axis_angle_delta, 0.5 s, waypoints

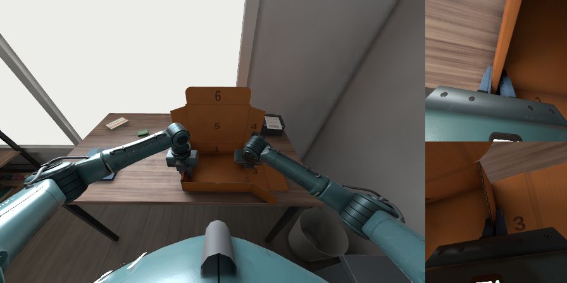R 553 -130 18, 43 -2 -90, -4 -100 0, 3. L 475 121 33, -2 -1 -100, -1 -100 1, 17. Base. Camera 111 2 547, 74 2 -67, 3 -100 0

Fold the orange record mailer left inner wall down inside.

right position: 0.0 -0.1 -1.0; rotation: -0.21 0.97 -0.10 0.6; gripper: 0.3
left position: 0.0 0.4 -0.5; rotation: 0.95 -0.04 -0.31 1.9; gripper: 0.0
base: 0.0 0.0 0.0
